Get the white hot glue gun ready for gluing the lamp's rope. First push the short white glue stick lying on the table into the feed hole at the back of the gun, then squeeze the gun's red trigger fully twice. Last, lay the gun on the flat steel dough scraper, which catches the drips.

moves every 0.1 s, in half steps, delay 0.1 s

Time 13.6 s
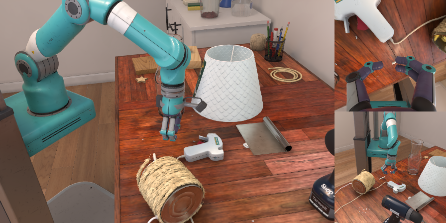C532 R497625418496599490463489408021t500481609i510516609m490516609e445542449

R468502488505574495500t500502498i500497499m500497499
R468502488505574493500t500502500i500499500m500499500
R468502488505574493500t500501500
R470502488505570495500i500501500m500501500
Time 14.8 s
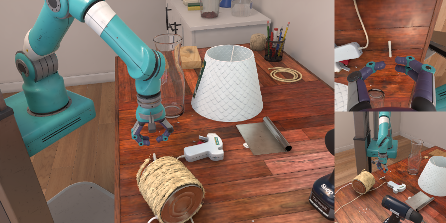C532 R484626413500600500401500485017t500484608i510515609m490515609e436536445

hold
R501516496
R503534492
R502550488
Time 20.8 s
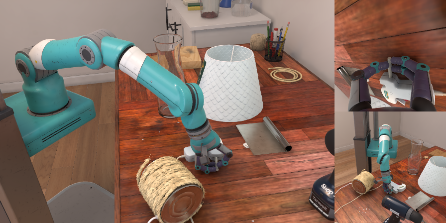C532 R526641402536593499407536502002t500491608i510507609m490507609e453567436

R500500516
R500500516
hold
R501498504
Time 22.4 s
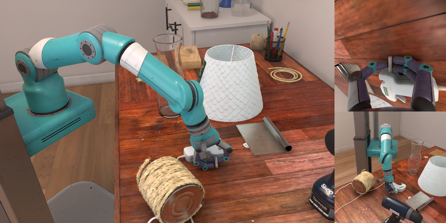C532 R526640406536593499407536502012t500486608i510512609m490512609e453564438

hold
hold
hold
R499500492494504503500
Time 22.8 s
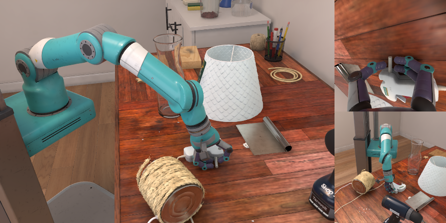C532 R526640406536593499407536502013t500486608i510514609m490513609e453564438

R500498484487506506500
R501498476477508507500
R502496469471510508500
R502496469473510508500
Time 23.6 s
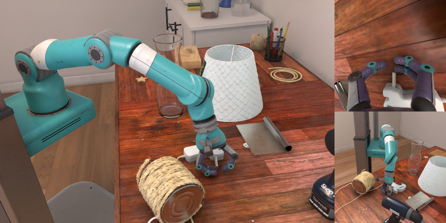C532 R528640397526593473404528504013t500486608i510514609m490513609e456569441

R509502509
R504500512
R502500512
R500498512
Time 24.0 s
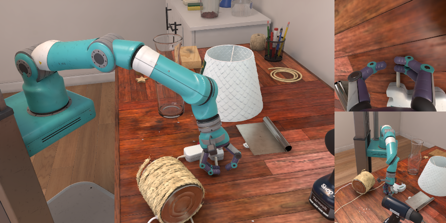C532 R530640399526593473404528503013t500486608i510514609m490513609e457572442

R500498512
R499498508
hold
R500500500
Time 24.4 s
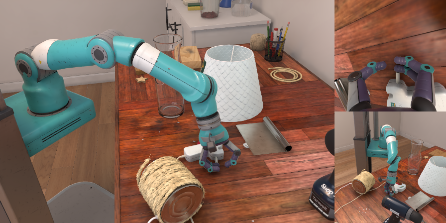C532 R530640401526593473404528503013t500486608i510514609m490513609e457570443

hold
R500498500t500496500i500504500m500504500
R500484498498490502500t500488500i500512500m500512500
R500468498495478505500t500481503i500520504m500520504
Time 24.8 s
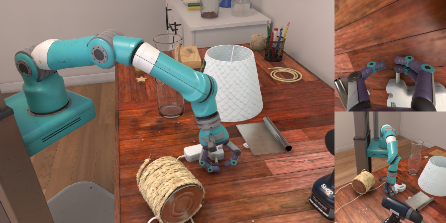C532 R530640401526593473404528503017t500484608i510515609m490515609e457570443

R496456503491464507500t500480509i500525514m500526514
R491456509489452510500t500476513i500524513m500525513
R487466520487440512500t500473511i500528509m500528509
R484480528485434512500t500477507i500523503m500522503
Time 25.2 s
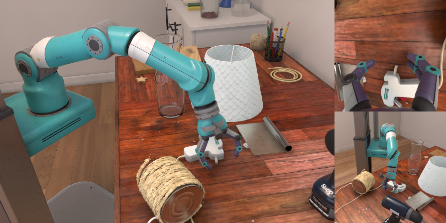C532 R529631402529592475406522474071t500459619i510543622m490544622e455563443

R483488535485432512500
R483488535486434514500t500491500
R482488533486434514500
R483488535486434514500t500497499
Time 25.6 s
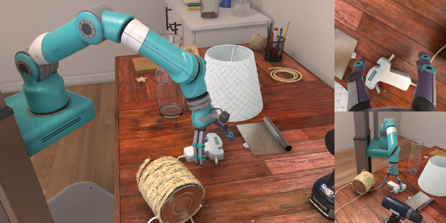C532 R525628409531593479428509431106t500438623i510563623m490562623e452554446

R483488535485432512500
R483488535485432512500
R484490530485438512500
R486490528487446512500
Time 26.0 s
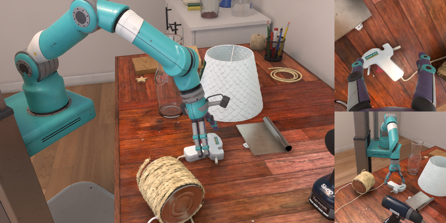C532 R522626416532594484469495405106t500436622i510563624m490562623e449547449

R491492521491460509500
R494496513495472507500
R497498506
hold
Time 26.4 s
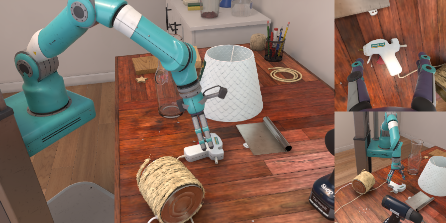C532 R520624420530595487496488401106t500436622i510563624m490562623e447544450

R500500500500500500500
R500500500
hold
hold
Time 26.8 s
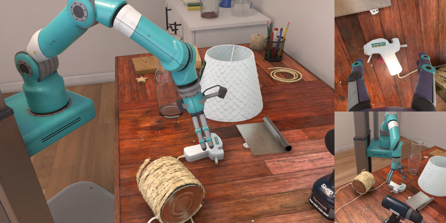C532 R520624420530595487496488401106t500436622i510563624m490562623e447544451

hold
hold
hold
hold
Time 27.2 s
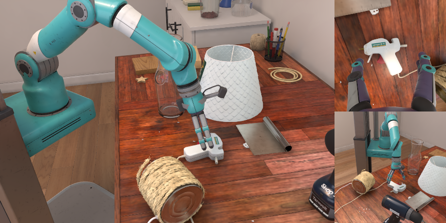C532 R520624420530595487496488401106t500436622i510563624m490562623e447544451

hold
hold
hold
R500504500t500504500i500495500m500496500
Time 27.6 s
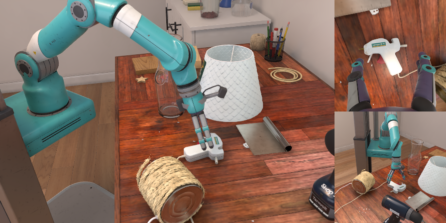C532 R520624420530595487496488401106t500436622i510563624m490562623e447544451

R498510500t500512500i500488500m500488500
R498512500
R498512500500498500500t500510499i500491499m500490499
R498512500t500507499i500491499m500490499
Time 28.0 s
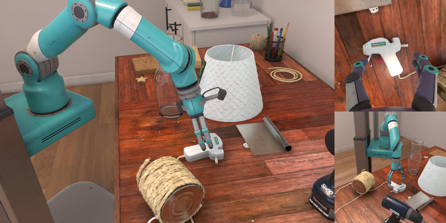C532 R519626420530595487496488401090t500447623i510552624m490551624e447545450

R498512498t500506500i500490500m500491500
R498512498t500506500i500496500m500496500
R498512500t500506500i500496500m500496500
R498512500t500498501m500497500
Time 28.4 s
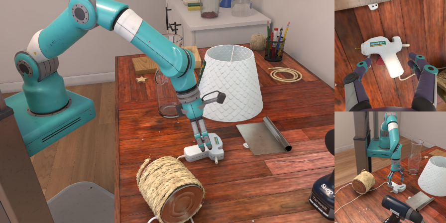C532 R519629420530595487497488401074t500454622i510543623m490543623e448545450

R498512500t500498500m500498500
R498510500t500502500
R498510500i500498500m500498500
R498512500498498500500i500499500m500500499
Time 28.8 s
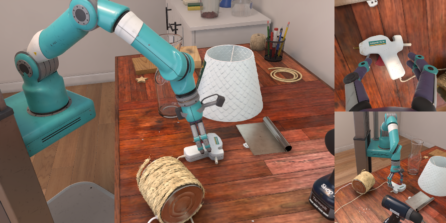C532 R519631420530595487497488401072t500455623i510542623m490541623e448546450

R498512500t500503500i500498500m500498500
R498512500t500506500i500495500m500496500
R498514500t500501500i500501500m500501500
R500518498t500499500i500501500
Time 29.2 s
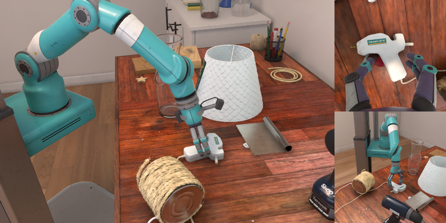C532 R518634420530594487498487401064t500460622i510539623m490538623e449547450

R500520500
R500514500
hold
hold
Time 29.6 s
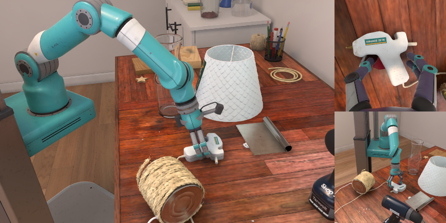C532 R518637420530595487498487401067t500458622i510540623m490540623e450548449

hold
Rt500505500i500495500m500495500
hold
Rm500494500
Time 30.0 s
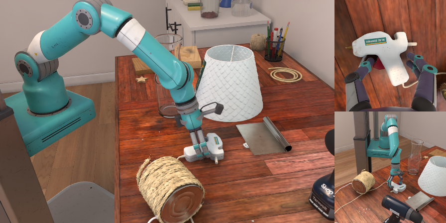C532 R518637420530594487498487401064t500460622i510538623m490539623e450548449

Rt500499500i500495500m500495500
Rt500497500i500495500m500495500
Ri500495500m500495500
Ri500495500m500495500
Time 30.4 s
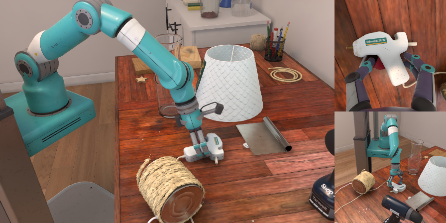C532 R518637420530594487498487401058t500460623i510533623m490534623e450548449

Ri500495500m500495500
Ri500495500m500501500
Ri500495500
Ri500495500
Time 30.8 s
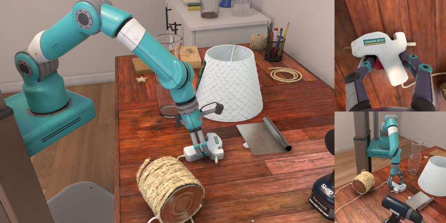C532 R518637420530594487498487401056t500459622i510528623m490532623e450548449

Ri500495500
Ri500495500
Ri500495500
Rt500506500i500496499m500496500
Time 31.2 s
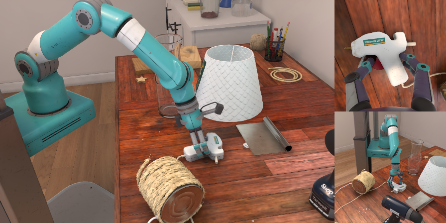C532 R518637420530594487498487401054t500459622i510523624m490533623e450548449

Rt500516499i500491497m500489499
Rt500525496i500485495m500483497
Rt500524495i500482494m500483496
Rt500524494i500479493m500481495
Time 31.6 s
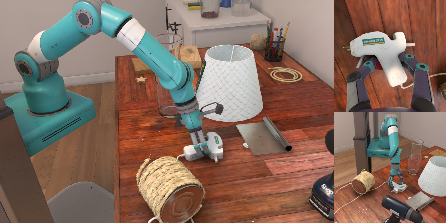C532 R518637420530595487498487401041t500467622i510520622m490526622e450548449

Rt500523494i500478493m500482496
hold
hold
Rt500512498i500489497m500491498
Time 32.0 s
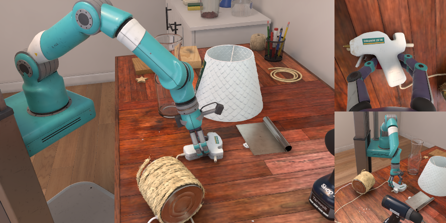C532 R518637420530594487498487401040t500468622i510518623m490525623e450548449

Rt500501500i500500499m500500499
Rt500499500i500502500m500502500
Rt500498500i500503500m500503500
Rt500499500i500502500m500502500
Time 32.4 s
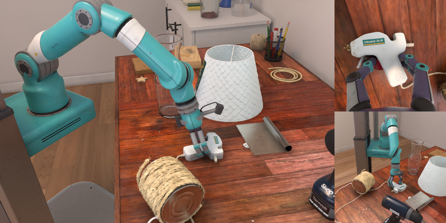C532 R518637420530594487498487401048t500463622i510522623m490529623e450548449

Rt500498500i500508500m500503500
Ri500513499m500503500
Ri500511499m500503500
Ri500506500
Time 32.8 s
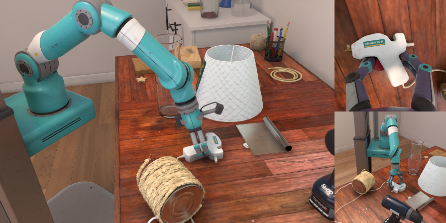C532 R518637420530594487498487401056t500461622i510530623m490533623e450548449

Rm500501500
hold
hold
Rt500505500i500495500m500495500
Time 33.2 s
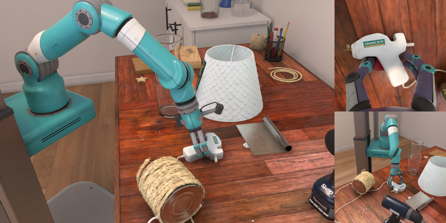C532 R518637420530594487498487401059t500461622i510534623m490534623e450548449

hold
Rt500501500i500495500m500495500
Rt500499500i500495500m500500501
Ri500495500
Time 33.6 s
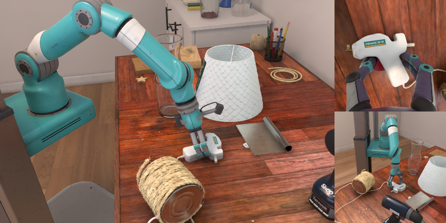C532 R518637420530594487498487401054t500463622i510530623m490531623e450548449

Ri500495500
Ri500495500
Ri500495500m500500499
Ri500494500
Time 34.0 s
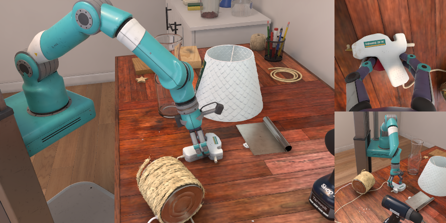C532 R518637420530594487498487401052t500462622i510525623m490532624e450548449

Ri500494500
Ri500499500
Rt500510499i500494498m500493499
Rt500520497i500488496m500486498
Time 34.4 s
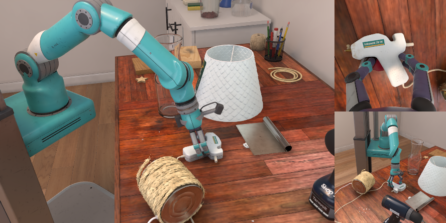C532 R518637420530594487498487401051t500461622i510522624m490532623e450548449

Rt500526495i500482494m500482497
Ri500483494
Rt500523494i500479493m500482496
hold
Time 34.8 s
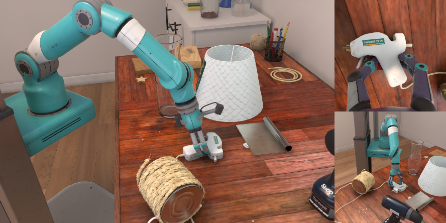C532 R518637420530594487498487401040t500469622i510519623m490526622e450548449

hold
Rt500512498i500490497m500491498
Rt500501500i500501500m500501500
Rt500499500i500502500m500502500
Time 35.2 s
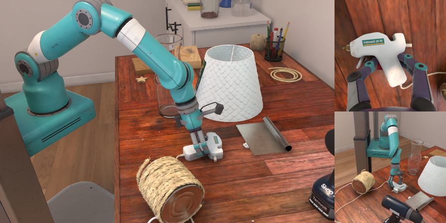C532 R518637420530594487498487401040t500468622i510519623m490526623e450548449

Rt500498500i500503500m500503500
Rt500498500i500503500m500502500
Rt500496500i500510500m500505500
Rt500496500i500515499m500505500
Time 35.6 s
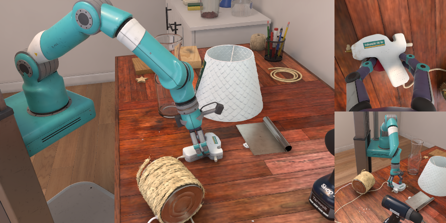C532 R518637420530594487498487401050t500463622i510523623m490531623e450548449

Rt500496500i500515499
Rt500499500i500507499m500502500
Rt500502500i500501500
Rt500503500
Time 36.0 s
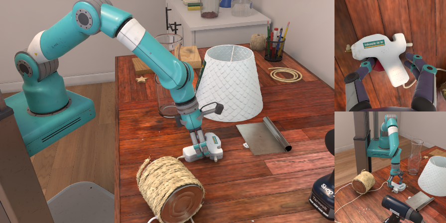C532 R518637420530594487498487401062t500460622i510537623m490535623e450548449

hold
Rt500503500
hold
hold
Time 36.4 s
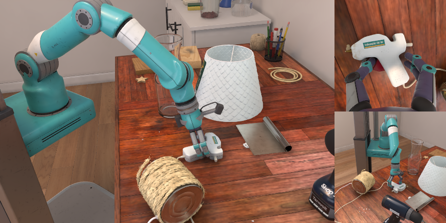C532 R518637420530594487498487401059t500462622i510536623m490535623e450548449

R498484500500496500500
R498470498500492500500
R491472495500480498500
R487486492500470498500
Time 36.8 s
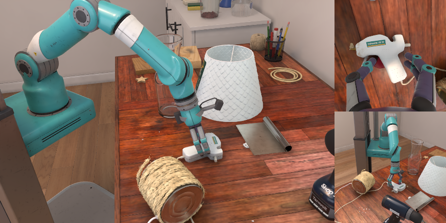C532 R518633420531594488502487401058t500464622i510535623m490535623e449547449

R483496490500462498500
R481502491500458498500
R483510492500466498500
R489516493500478498500
